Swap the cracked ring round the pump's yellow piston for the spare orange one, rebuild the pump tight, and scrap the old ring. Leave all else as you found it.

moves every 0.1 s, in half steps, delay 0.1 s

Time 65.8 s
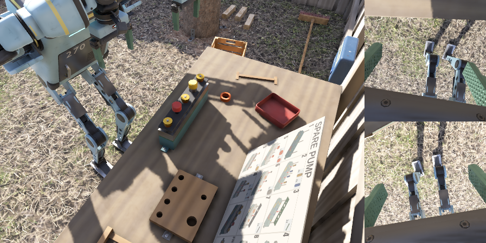C550 R445631427501600499436500423110e382593385 L503638488500600500436500423110e505601562

hold
B504499501
B513496503
B525493507
B538490510
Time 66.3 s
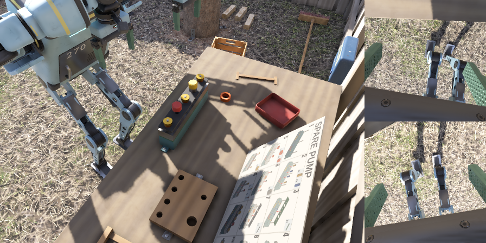C550 R447631425501600499437500423110e384593384 L505638486500600499436499423110e506601561

B548487513
B556485515
B560484516
B562484517
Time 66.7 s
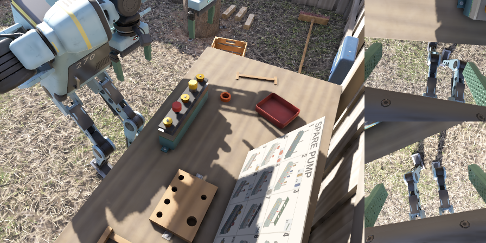C550 R464631409501600499440500420110e400593368 L519638473500600499439500421110e515601550

B561484517
B557485515
B550487513
B540490511
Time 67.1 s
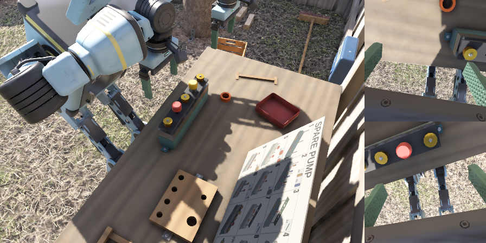C550 R485631392501600499443500418110e423593347 L536638458500600500443500418110e529601535

B529492508
B517495505
hold
hold
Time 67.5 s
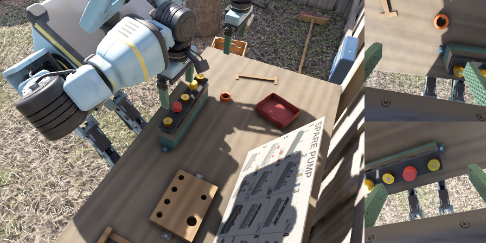C550 R494631385500600500445500416110e435593337 L544638452500600500445500417110e537601527

hold
hold
hold
hold
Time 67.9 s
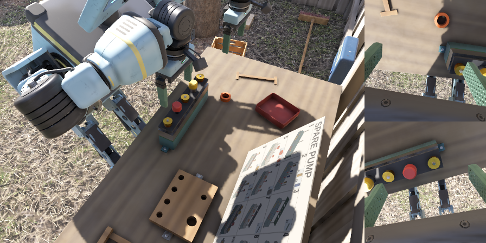C550 R493631386501600499445500416110e435593337 L543638453500600500445500417110e537601527

hold
hold
R499510506500500500460 L493500510500500500460
R500526513500498500460 L484502522500498500460
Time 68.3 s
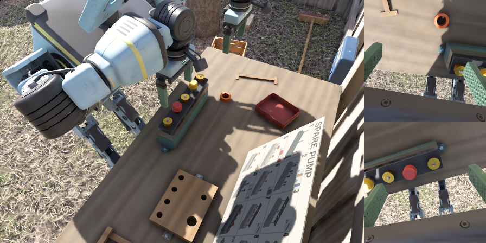C550 R493631386501600499445500416110e435593337 L543638453500600500445500417108e537601527

R498548527500496500460 L467504543500496500460
R498564537500494500460 L455506560500496500460
R497574542500494500470e525522503 L446506571500496500500e485532562
R496578544500494500500e528522507 L444504575500494500500e481536565
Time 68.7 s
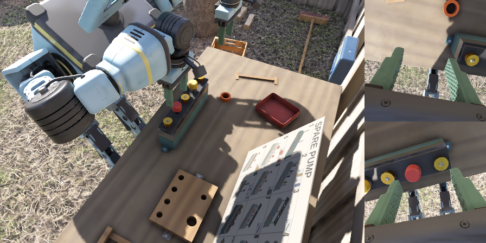C550 R493642391501600499448500415058e438596337 L536639463500600499447500415050e535604535

R498572540500494500500e529522508 L446506574501494502500e479540561
R497562532501494502500e526522508 L448508570501494502500e477538553
R497550520 L459516554
R500536507500498500500 L471524537503496500500
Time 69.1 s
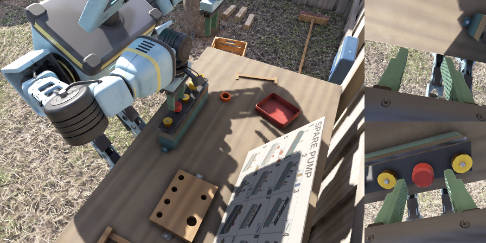C550 R492657399500600499452499412050e444601339 L524641478500600499451499413046e530612549

R500526500 L485526519
R500518500 L495520506500498500500e500520507
R500510500 L500510500
L500504500
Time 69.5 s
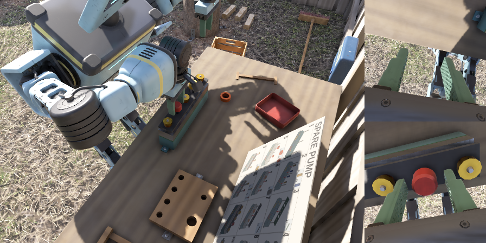C550 R493662400500600499452499412050e446604339 L521645482501600500452500412046e528617553

hold
R500500500500500500460
R500500500500500500460
R500500500500500500460
R500500500500500500464
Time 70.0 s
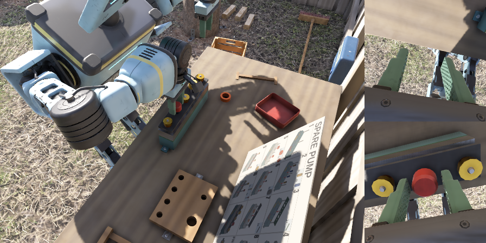C550 R493663400500600499452499412036e446604339 L521645482500600500452500412046e528617553

hold
hold
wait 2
R500484500
R500462500
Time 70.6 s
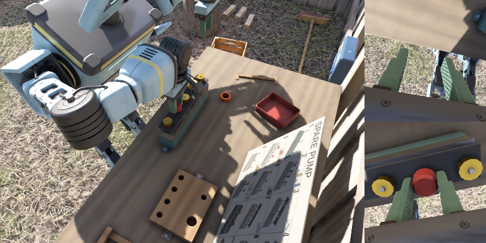C550 R492662400500600499452499412031e446604339 L521645482500600500452500412046e528617553

R500430500
R500408500e484456512
R502398499e482452516
R502406493e484460515
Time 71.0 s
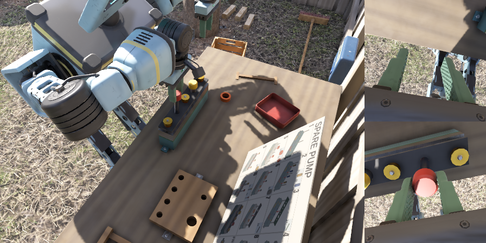C550 R492647400500600499452499412031e444598340 L521645481500600500452500412046e528617553

R508436474e486482501
R514466452e482498486
R521500426e479516473
R527522407e478530464
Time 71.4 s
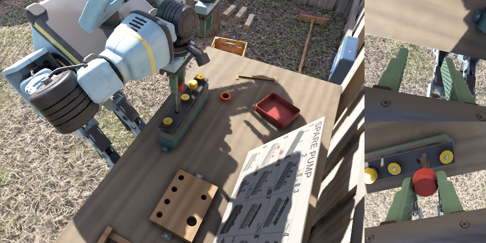C550 R495635392500600499452499412031e441593341 L521645482500600500452500412046e528617553

R529534400e479536463
R531534398e479534466
R529532400
R529532400
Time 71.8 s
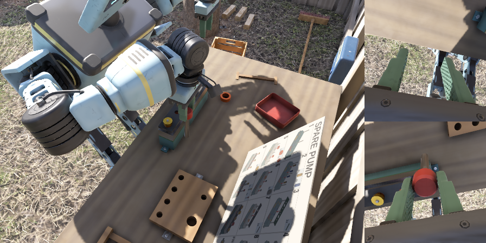C550 R501642371500600500452499412031e436600333 L521645481500600500452500412046e528617553

R529534400
R529534400
R529532400
R530532404499500498500e504520495
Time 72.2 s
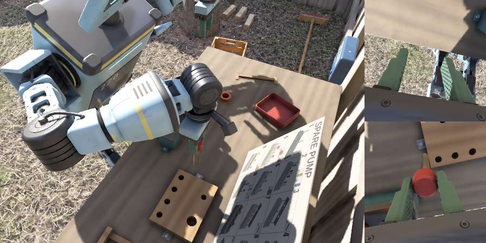C550 R507649349500600500452499412031e434608329 L521645481500600500452500412046e528617553

R525534421
R517534444
R510532470
R504524489
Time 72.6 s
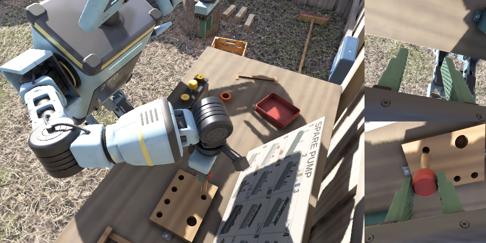C550 R511657334500600499452499412031e435612328 L521645481500600500452500412046e528617553

R502512499
hold
hold
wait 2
R498508501
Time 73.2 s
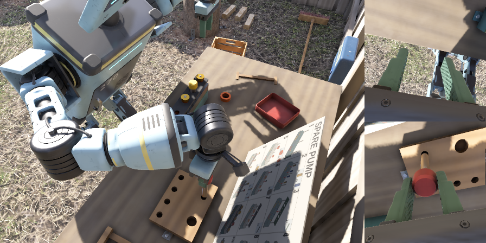C550 R512659333500600499452499412031e436614327 L521645482500600500452500412046e528617553

R498520501
R498526501
R501524502
R501522502
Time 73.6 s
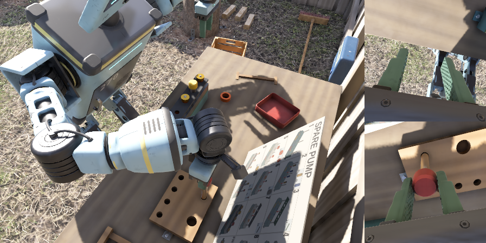C550 R512663334500600499452499412031e435616327 L521645481500600500452500412046e528617553

R500518500
R500510500
hold
hold
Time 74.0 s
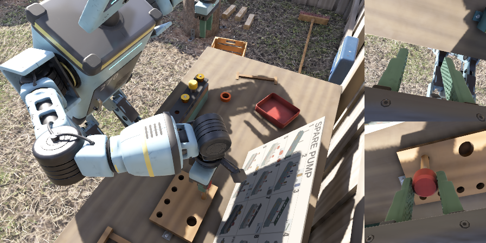C550 R512667334500600499452499412031e435618326 L521645481500600500452500412046e528617553

hold
R500500500500500500515
hold
hold
hold
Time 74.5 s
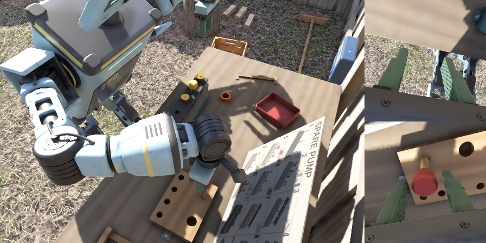C550 R512667334500600499452499412046e435618326 L521645482500600500452500412046e528617553

R500492500
R500476500
R500460513500500500504
R498450534
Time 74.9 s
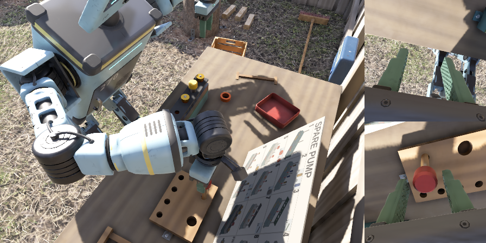C550 R512663334500600499452499412047e435617326 L521645481500600500452500412046e528617553

R496456564e507470512
R494474590e508472514
R495490605
R495494609
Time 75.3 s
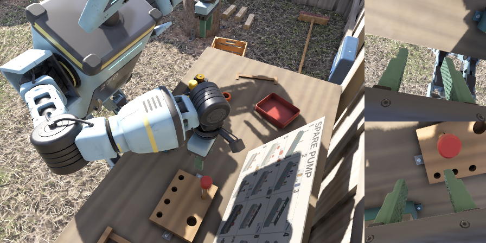C550 R511656349500600499452499412050e437611329 L521645482500600500452500412046e528617553

R494496610
R494496610
R494494610
R494494610e538480539
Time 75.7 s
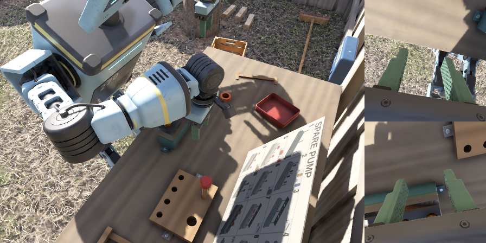C550 R510655373500600499452499412050e442608334 L521645482500600500452500412046e528617553

R494494610e538478544
R494494610e539480548
R494494610e542486551
R493496609e541484557
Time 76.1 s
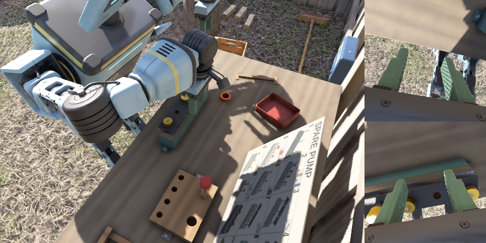C550 R508654396501600499452499412050e451604343 L521645482500600500452500412046e528617553

R494496608e539482561
R495496602
R496500586
R497512565
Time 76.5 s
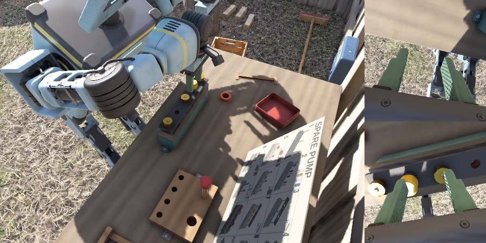C550 R507653419500600499452499412050e460601356 L521645482500600500452500412046e528617553

R498526540
R501538517
R500540503
R500532500
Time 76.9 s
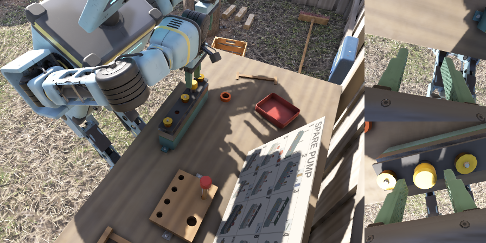C550 R507659426500600499452499412050e464602362 L521645482500600500452500412046e528617553

R500518500
hold
hold
R499500498500500500460
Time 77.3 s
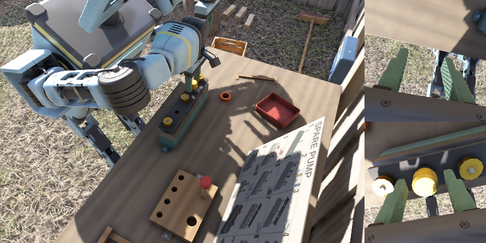C550 R507663426501600499452499412050e465605362 L521645482500600500452500412046e528617553

R500500497500500500460
R502500499500500500460
R500500500500500500467
hold
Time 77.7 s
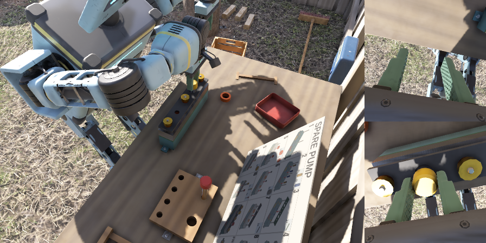C550 R507663426501600499452499412031e465605362 L521645482500600500452500412046e528617553

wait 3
R500484500
R500464500
R501430502e485462507
R501404502
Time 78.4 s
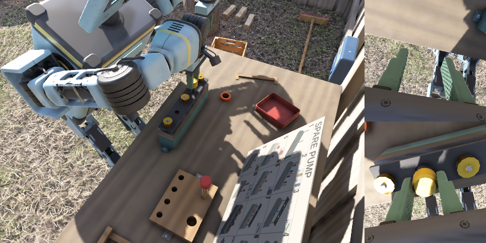C550 R507659426500600499452499412031e464604362 L521645482500600500452500412046e528617553

R500388500
R498390497
R495400484
R490416464e471466489
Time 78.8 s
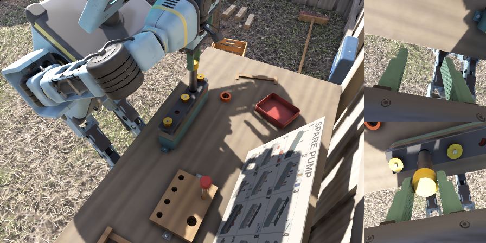C550 R507638426500600499452499412031e461594365 L521645482500600500452500412046e528617553

R483450435e463482458
R476484410e458502432
R473512399e455518418
R472524398e451522419
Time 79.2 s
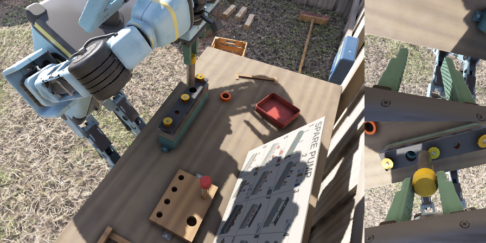C550 R503627413501600499452500412031e453590357 L521645482500600500452500412046e528617553

R472528398e448528422
R473528399e447532427
R475526398e445532434
R479528397e444534440
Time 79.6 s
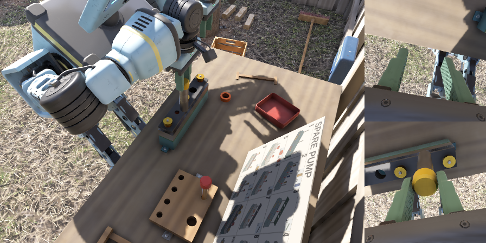C550 R497633391501600499452500412031e443596340 L521645482500600500452500412046e528617553

R487528397e448534449
R494528396e452532456
R499526397e458530464
R505526395e465530471
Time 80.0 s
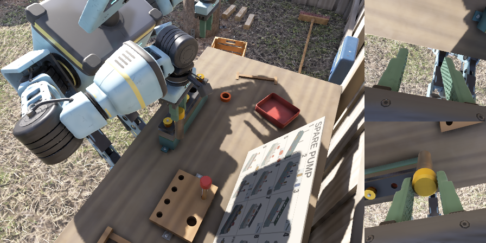C550 R494639369500600499452500412031e431604329 L521645481500600500452500412046e528617553

R514526396500500500500e473528478
R517528397e482526483
R519526397e489520489
R519526397
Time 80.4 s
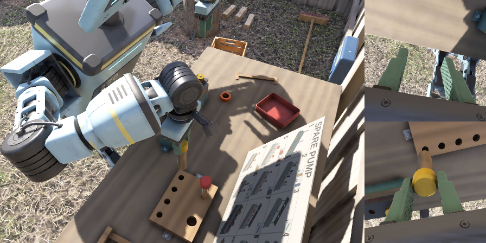C550 R497646346500600500452500412031e425610323 L521645481500600500452500412046e528617553

R521526399
R519528403
R516530419
R511532441
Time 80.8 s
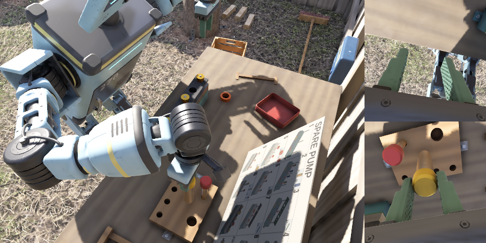C550 R500652324500600500452500412031e425615322 L521645481500600500452500412046e528617553

R507528470
R504522489
hold
hold
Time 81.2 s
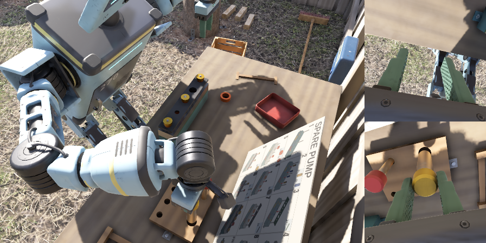C550 R502659316500600500452500412031e426618322 L521645481500600500452500412046e528617553

hold
hold
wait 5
R498508501
R498520501
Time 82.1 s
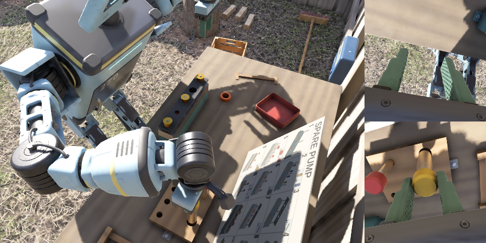C550 R502659316500600500452500412031e427618322 L521645481500600500452500412046e528617553

R498526501
R500522500
R501520502
R500518503
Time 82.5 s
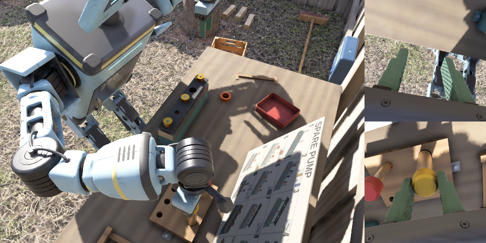C550 R502664316500600499452500412031e426621321 L521645481500600500452500412046e528617553

hold
R500500500
hold
hold
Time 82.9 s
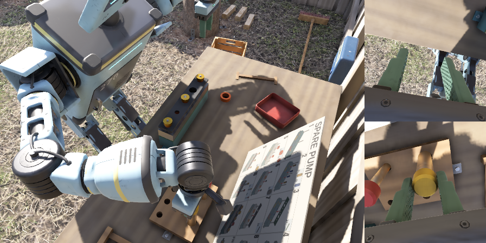C550 R502667316500600499452499412031e426622321 L521645481500600500452500412046e528617553

R500500500500500500515 L496504485500498500500
L494508466500496500500
L489516440500492500500
R500500500 L487522417500488500500
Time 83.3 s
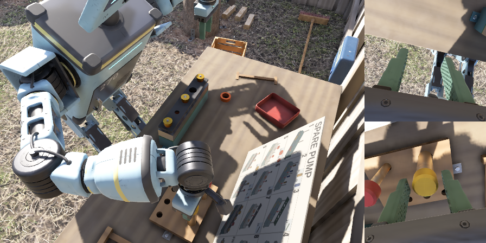C550 R502667316500600499452499412046e426622321 L521646478500600500453500412046e530616550

R500488500500504500500 L483526402500488500500e539464407
R500472503500510500500 L482526398500488500500e535466398
R495458514500520500500 L482526398498486501500e528472395
R493454530500528500500 L483526402498486501500
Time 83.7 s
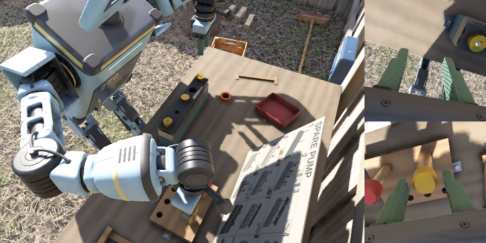C550 R502664316500600499449500414046e426621321 L517651459500600501461501408046e538609531

R487466555500532500500e488472501 L486530420498488501500
R481484580500534500500e483482498 L489536440499490498500
R477494595500536500500e485492497 L496542468499492498500
R475496599500536500500e489492499 L499544488498494501500
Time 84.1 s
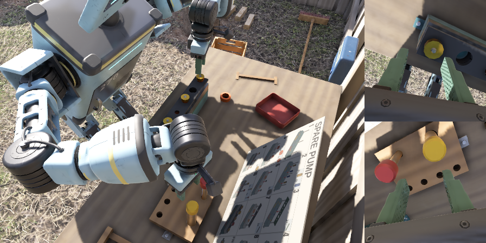C550 R499657327500600499431500428046e424616321 L515658441500600501470501405046e542607512

R475498602500536500500e497488502 L500536500498496501500
R475498602501536502500e508486507 L500524500
R477500601503538500500e512484509 L500512500
R477498598502538499500
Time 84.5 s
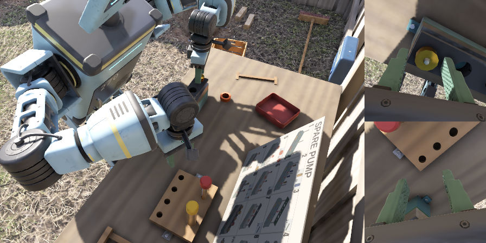C550 R494657349500600498414499448046e423614322 L514666440500600500473500404046e544610511

R475500599501536502500
R477498601501536502500
R477498598500536500500
R478500590502534499500
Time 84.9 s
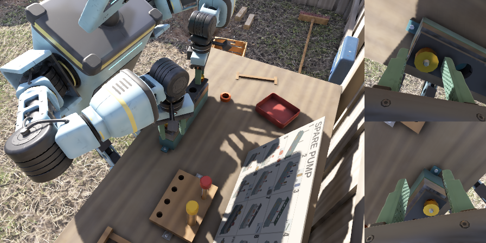C550 R489656370500600499404500473046e428609325 L514666440500600500473500404046e544611511

R482510569503530500500e522480519
R490522546501526502500e521492514
R495536524500520500500e512506503
R498542507500516500500e506512498 L500500500
